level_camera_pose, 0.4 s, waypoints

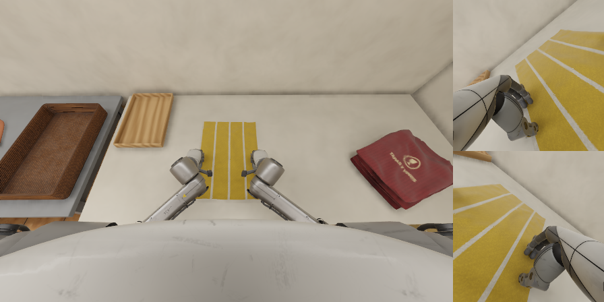R 135 720 325, 0 100 0, 2 0 100, 40, tips 14 23 134, 25 79 136, 7 79 135, -11 80 131. L -129 721 329, 0 100 1, -2 1 -100, 40, tips 14 -23 134, 25 -79 135, 6 -79 135, -11 -79 131. Base. Head 0 60. Camera 740, 0 87 49, 100 0 0
R534680331500600500502500600040t500500500i500500500m500500500r500500500 L468680332500600501498501400040t500500500i500500500m500500500r500500500 B500500500 E500500

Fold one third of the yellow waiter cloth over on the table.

R534681331500600500502500600040 L468681332500600501498501400040t500501500i500499500m500500501
